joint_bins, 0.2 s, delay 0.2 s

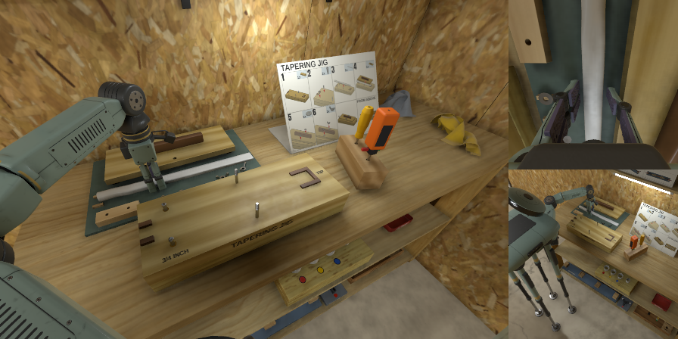R joints -48 102 85 88 79 95 49, 781 31 28, 0 0 -100, 100 1 0, 46. Torso joints 618. Base. Camera 232 -35 476, 68 -32 -66, -42 -91 0

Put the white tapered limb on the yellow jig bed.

128 128 128 128 128 128 128 0 128 128 128 128
